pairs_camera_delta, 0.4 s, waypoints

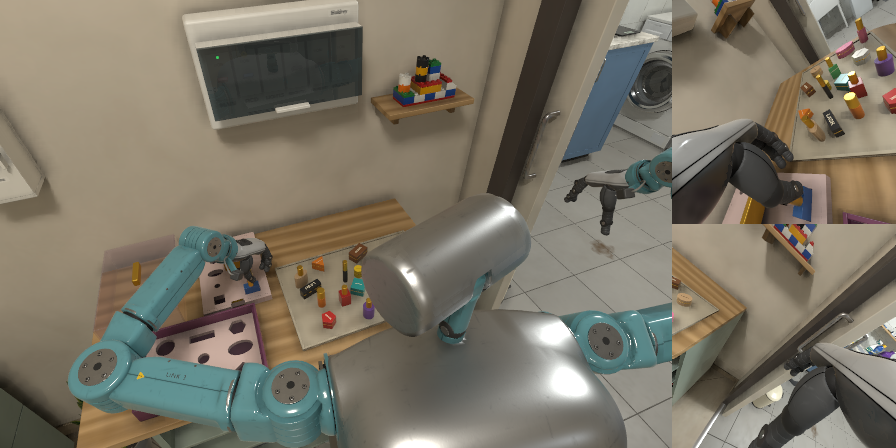R 574 -25 861, 3 75 66, -19 -65 74, 96, tips 15 -12 123, 21 106 124, 4 106 125. L -200 124 970, 5 72 69, -53 60 -60, 29, tips 15 -25 125, 24 -69 126, 7 -69 126. Base. Camera 826, -3 -75 -66

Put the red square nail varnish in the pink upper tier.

R: position x=+0 y=+0 z=+0 | L: position x=+143 y=+1 z=-25 rotation rx=-1.3 ry=-1.2 rz=-0.1 grip=+1 thumb thumb_x=+0 thumb_y=+0 thumb_z=+0 index index_x=+0 index_y=+0 index_z=+0 middle middle_x=+0 middle_y=+0 middle_z=+0 | base forward=+0 left=+0 turn_left=+0.0
